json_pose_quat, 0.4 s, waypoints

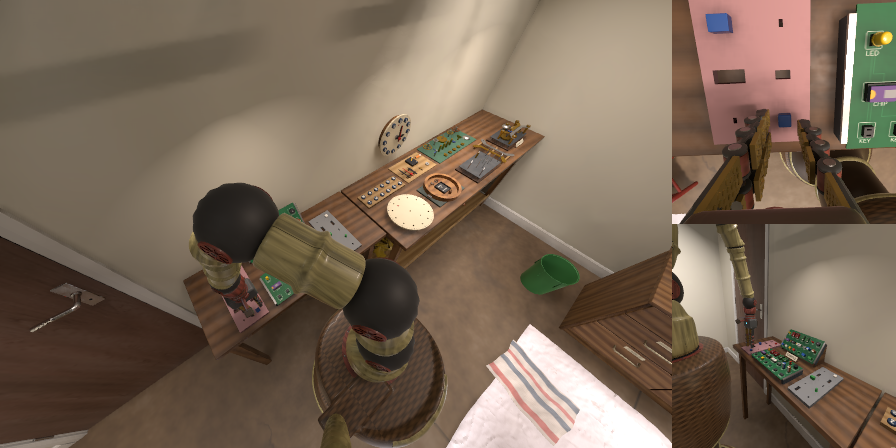R 431 227 65, 0 -1 -100, -1 -100 1, 28. Base. Camera 34 149 958, 45 -38 -81, -64 -77 1
{"arm": {"position": [0.431, 0.227, 0.065], "rotation": [0.006, 1.000, -0.007, 0.000], "gripper": 0.028}, "base": [0.000, 0.000, 0.000]}

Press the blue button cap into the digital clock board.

{"arm": {"position": [0.430, 0.226, 0.059], "rotation": [0.002, 1.000, -0.008, 0.001]}}
